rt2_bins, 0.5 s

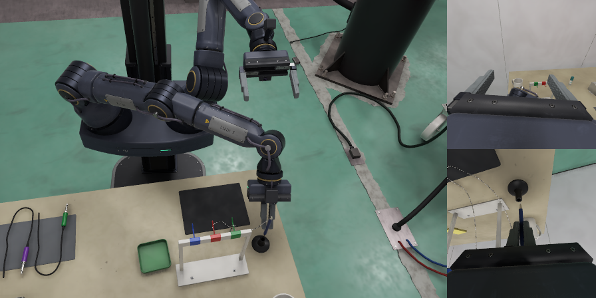R 529 345 115, 65 -1 -76, 4 100 2, 8. L 327 333 412, 100 0 -9, -1 -100 -8, 110. Camera 954 116 1054, -58 11 -80, 8 99 8

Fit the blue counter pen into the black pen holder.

0 129 129 127 124 125 132 255 128 128 128 128 128 128 0
